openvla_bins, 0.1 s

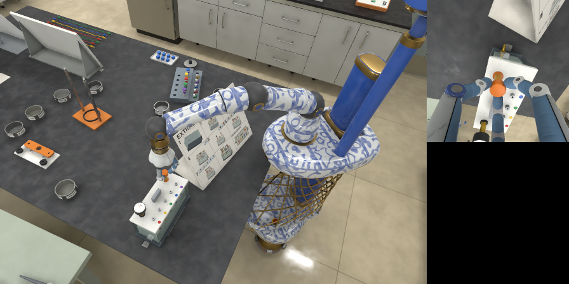R -186 115 1085, -4 63 78, 76 52 -38, 25, tips 0 -20 147, 18 10 147, -18 11 147. Base. Camera 1924, 4 -63 -78

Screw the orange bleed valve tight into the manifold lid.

128 128 128 127 141 144 16 128 129 127 126 127 126 129 127 127 128 128 128
